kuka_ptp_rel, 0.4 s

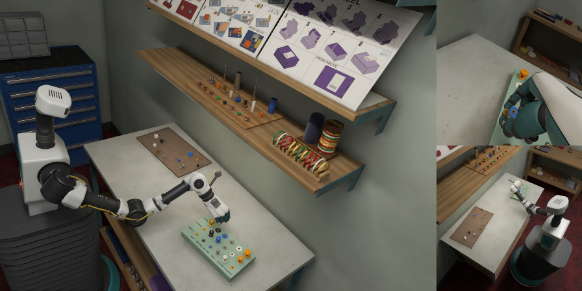R joints 57 11 70 -26 -88 69, 669 -426 97, 32 -1 -95, 23 -97 9, 3, tips 15 34 125, 16 61 126, 7 44 69, -10 41 61, -21 39 56. Torso joints 238. Base. Camera 10 -1205 1189, 48 67 -57, 85 -51 13

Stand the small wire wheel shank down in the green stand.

PTP_REL {A1 -12.62, A2 -0.42, A3 19.41, A4 -5.78, A5 -3.62, A6 17.91}
GRIP(0.0)
